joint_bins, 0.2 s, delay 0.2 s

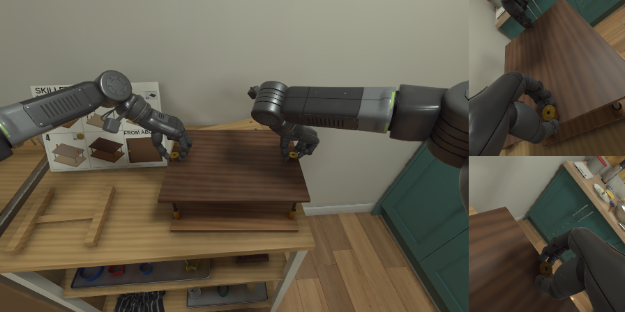R joints 98 22 -106 86 69 -100 128, 538 -161 693, 0 0 -100, 43 -90 0, 21, tips 15 29 124, 24 64 126, 6 66 125, -10 43 56, -22 42 51. L joints 90 41 -94 74 122 -64 -59, 535 170 693, 0 0 -100, -11 99 0, 21, tips 15 -28 124, 24 -64 125, 6 -65 125, -10 -43 56, -22 -41 51. Torso joints 373. Base. Head 0 44. Camera 78 1 1130, 72 0 -69, 0 -100 0

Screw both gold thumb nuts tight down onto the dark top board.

132 151 125 145 118 176 64 78 128 127 128 128 129 128 128 129 128 128 128 128 128 128 128 148 132 101 153 85 156 219 75 128 129 128 128 128 128 128 128 128 128 128 129 128 128 128 127 128 128 128 128 128
